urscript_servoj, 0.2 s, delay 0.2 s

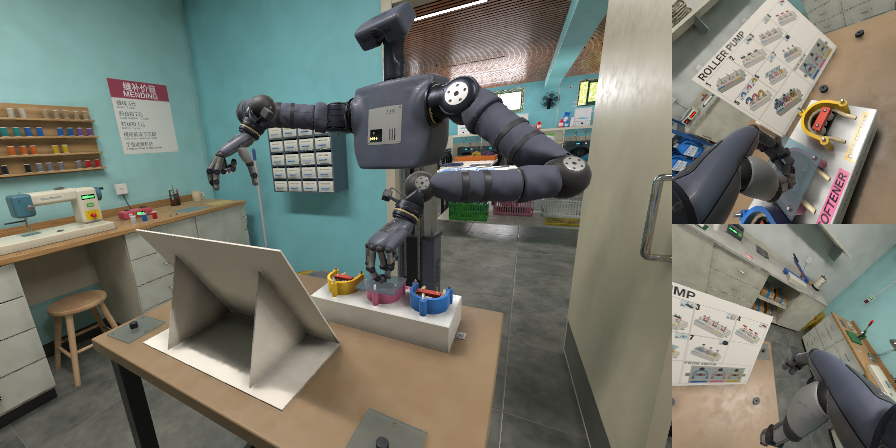R joints 102 50 -100 118 58 -85 91, 538 -217 334, 1 0 -100, 93 -37 1, 88, tips 15 -5 124, 24 98 126, 6 98 125, -10 40 66, -22 39 59. L joints 19 53 -50 125 23 -63 42, 426 178 113, 0 1 -100, -94 34 1, 9, tips 15 -34 125, 24 -58 125, 6 -59 125, -10 -42 56, -22 -42 51. Torso joints 870. Base. Camera 994 553 415, -72 -65 -25, -65 75 -7
servoj([1.7723, 0.8799, -1.7521, 2.0542, 1.0181, -1.4861, 1.5944]) # right
rq_move(22) # right
set_thumb([0.015, -0.005, 0.124]) # right
set_index([0.024, 0.098, 0.126]) # right
set_middle([0.006, 0.098, 0.125]) # right
set_ring([-0.010, 0.040, 0.066]) # right
set_little([-0.022, 0.039, 0.059]) # right
servoj([0.3275, 0.9208, -0.8673, 2.1831, 0.4084, -1.0994, 0.7336]) # left
rq_move(231) # left
set_thumb([0.015, -0.034, 0.125]) # left
set_index([0.024, -0.058, 0.125]) # left
set_middle([0.006, -0.059, 0.125]) # left
set_ring([-0.010, -0.042, 0.056]) # left
set_little([-0.022, -0.042, 0.051]) # left
set_torso([0.870])
set_base([0.000, 0.000, 0.0000])

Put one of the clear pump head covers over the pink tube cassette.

servoj([1.7722, 0.8791, -1.7520, 2.0531, 1.0183, -1.4861, 1.5940]) # right
set_thumb([0.015, -0.004, 0.124]) # right
set_index([0.024, 0.097, 0.126]) # right
set_middle([0.006, 0.097, 0.125]) # right
set_little([-0.021, 0.039, 0.060]) # right
servoj([0.3252, 0.9185, -0.8685, 2.1771, 0.4053, -1.0945, 0.7325]) # left
rq_move(223) # left
set_thumb([0.015, -0.032, 0.125]) # left
set_index([0.024, -0.060, 0.125]) # left
set_middle([0.006, -0.061, 0.125]) # left
set_ring([-0.010, -0.043, 0.055]) # left
set_little([-0.021, -0.041, 0.052]) # left
set_base([0.000, 0.000, -0.0002])
